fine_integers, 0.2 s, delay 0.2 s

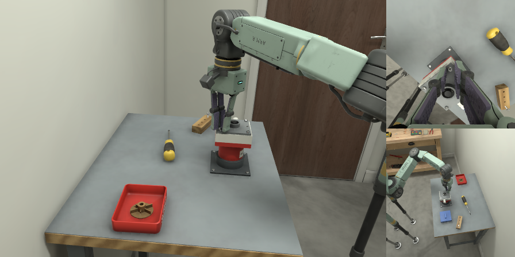R 664 -99 140, 0 0 -100, 65 -76 0, 15. Base. Camera 820 630 473, -10 -90 -43, -100 9 4
66398,-9869,13974,-29479,-10790,-84,1491,0,0,0

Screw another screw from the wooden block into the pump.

66957,-10115,13896,-21041,-23263,-51,1440,-12,11,3
